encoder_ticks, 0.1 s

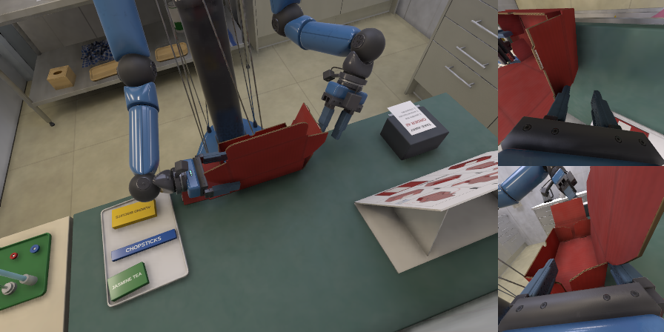R joints 13 18 55 73 -98 74, 507 -95 884, -1 97 -24, 100 -1 -6, 92. L joints 13 4 105 36 -92 -15, 523 187 931, 35 -52 -78, 23 86 -46, 41. Torso joints 734. Base. Camera 931 -118 1514, -55 10 -83, 32 94 -10
2192,2252,2676,2877,932,2887,92,2200,2093,3237,2455,1001,1880,41,734,0,0,2048

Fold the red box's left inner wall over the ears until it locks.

2192,2254,2668,2873,937,2870,91,2114,2054,3321,2335,1055,1958,45,734,0,0,2048
